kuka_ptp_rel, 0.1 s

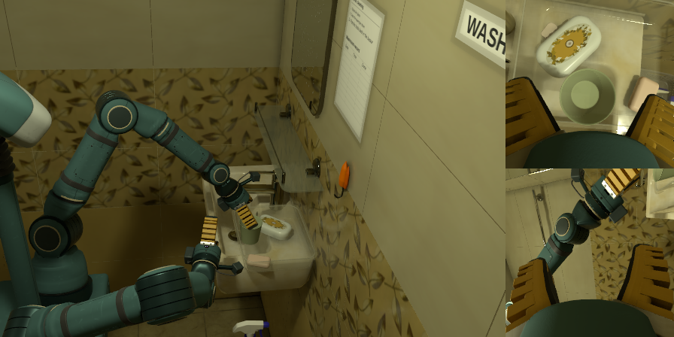R joints 10 47 30 126 114 58 -94, 474 128 178, 25 94 21, 6 20 -98, 74. L joints -13 24 -28 110 10 9 153, 613 290 104, 58 -2 -81, -3 -100 0, 87. Torso joints 14. Camera 352 -1001 1092, 17 83 -53, 99 -16 5

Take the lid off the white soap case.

R: PTP_REL {A1 -0.04, A2 -0.04, A3 0.03, A4 -0.01, A5 0.05, A6 -0.05, A7 0.02}
R: GRIP(73.5)
L: PTP_REL {A1 0.71, A2 1.14, A3 0.26, A4 -0.37, A5 2.10, A6 -0.07, A7 -2.19}
L: GRIP(87.0)
